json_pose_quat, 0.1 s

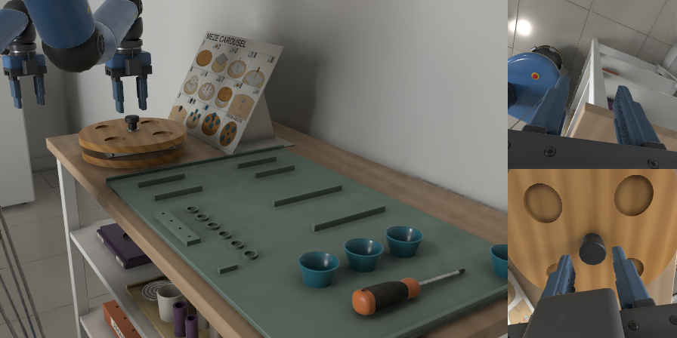R 489 106 116, 0 0 -100, -96 29 0, 44. L 416 457 82, 0 0 -100, 100 -9 0, 50. Base. Camera -294 -987 429, 70 63 -34, 67 -74 0
{"right": {"position": [0.489, 0.106, 0.116], "rotation": [0.000, -0.596, 0.803, 0.000], "gripper": 0.044}, "left": {"position": [0.416, 0.457, 0.082], "rotation": [0.002, -0.740, -0.673, 0.002], "gripper": 0.050}, "base": [0.000, 0.000, 0.000]}

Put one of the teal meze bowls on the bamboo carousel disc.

{"base": [-0.001, -0.006, 0.000]}
